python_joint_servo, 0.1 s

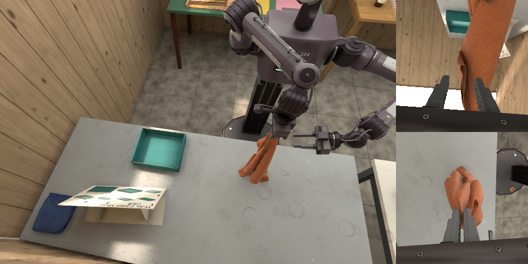R joints 147 8 -131 87 -65 57 70, 500 -67 494, -1 0 -100, -100 -1 1, 5. L joints 83 69 -95 116 -19 37 65, 450 60 384, 2 -95 -31, 100 2 0, 40. Torso joints 832. Base. Camera 924 -258 1231, -46 -11 -88, -18 98 -3
right.servo_j([2.557, 0.148, -2.287, 1.526, -1.138, 0.991, 1.218])
right.gripper.move(0.005)
left.servo_j([1.455, 1.210, -1.666, 2.019, -0.340, 0.651, 1.142])
left.gripper.move(0.040)
torso.move(0.832)
base.move(0.000, 0.000, 0.000)

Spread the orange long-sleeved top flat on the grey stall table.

right.servo_j([2.557, 0.148, -2.287, 1.526, -1.138, 0.992, 1.216])
right.gripper.move(0.000)
